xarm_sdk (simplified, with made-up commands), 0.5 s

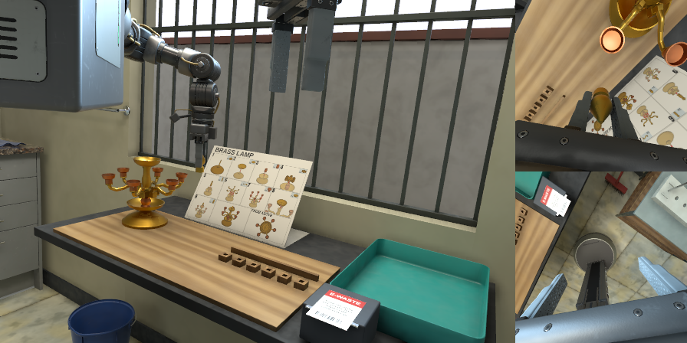R 351 -164 466, 0 0 -100, 0 -100 0, 110. L 318 568 244, 0 0 -100, 31 95 0, 29. Camera 215 -570 437, 24 95 -18, 97 -23 8
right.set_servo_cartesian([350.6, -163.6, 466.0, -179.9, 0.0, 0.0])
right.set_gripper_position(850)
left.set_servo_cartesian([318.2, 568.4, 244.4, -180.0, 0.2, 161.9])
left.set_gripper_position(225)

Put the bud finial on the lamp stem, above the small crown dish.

right.set_servo_cartesian([350.5, -164.1, 466.0, -179.9, -0.1, -0.1])
left.set_servo_cartesian([236.1, 636.1, 272.0, -179.8, 0.1, 216.9])
left.set_gripper_position(10)
